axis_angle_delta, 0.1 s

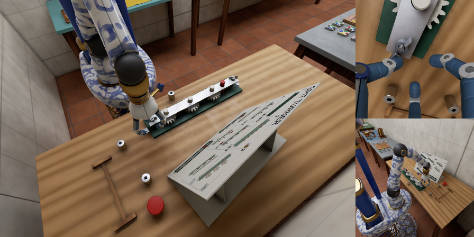R 428 16 913, 0 0 -100, 99 -10 0, 45, tips 0 -27 145, 27 16 147, -28 16 147. Base. Camera 773 -45 1423, -51 26 -82, 52 85 -5

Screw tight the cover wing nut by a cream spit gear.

position: -1.2 0.8 -0.1; rotation: -0.41 0.70 0.59 0.2; gripper: 4.8; thumb: 0.0 -0.5 0.1; index: 0.1 0.0 0.0; middle: -0.1 0.1 0.0
base: 0.0 0.0 0.0
